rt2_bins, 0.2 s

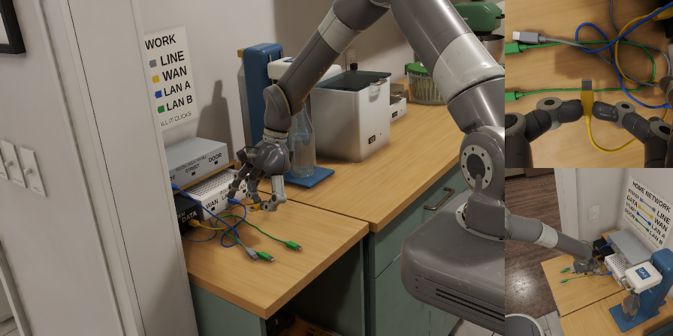R 658 -18 69, 14 28 -95, 97 -21 8, 9, tips 0 -19 157, 30 94 176, 0 14 160, -30 94 176. Base. Camera -203 773 662, 68 -62 -38, -70 -71 -10

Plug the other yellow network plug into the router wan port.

0 135 130 127 128 128 99 255 128 128 128 128 128 128 128 128 128 128 128 128 128 128 128
